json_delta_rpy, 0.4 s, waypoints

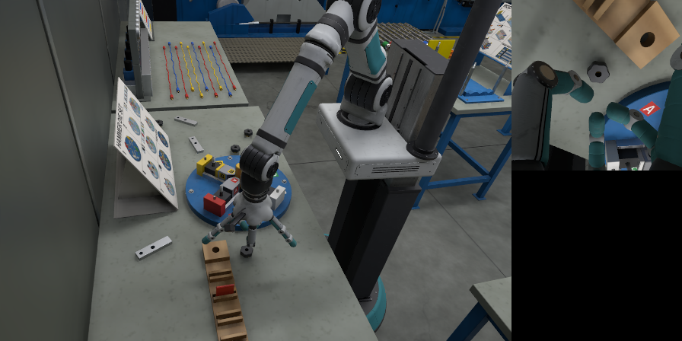R 456 314 96, 1 -5 -100, -12 -99 5, 22, tips 0 -19 132, 113 -36 129, 11 15 133, -11 16 132, -112 -36 130. Base. Camera 602 956 835, -17 -76 -62, -98 16 8

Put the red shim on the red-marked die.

{"arm": {"position": {"x": 74.8, "y": 125.4, "z": -18.9}, "rotation": {"roll": -1.0, "pitch": 1.4, "yaw": 11.7}, "thumb": {"thumb_x": 0.0, "thumb_y": 0.8, "thumb_z": 0.8}, "index": {"index_x": 0.0, "index_y": 0.1, "index_z": 0.1}, "middle": {"middle_x": -0.5, "middle_y": -0.1, "middle_z": 0.2}, "ring": {"ring_x": -0.1, "ring_y": 0.1, "ring_z": 0.0}, "little": {"little_x": -0.3, "little_y": 0.0, "little_z": -0.3}}, "base": {"forward": 0.0, "left": -0.2, "turn_left": 0.0}}
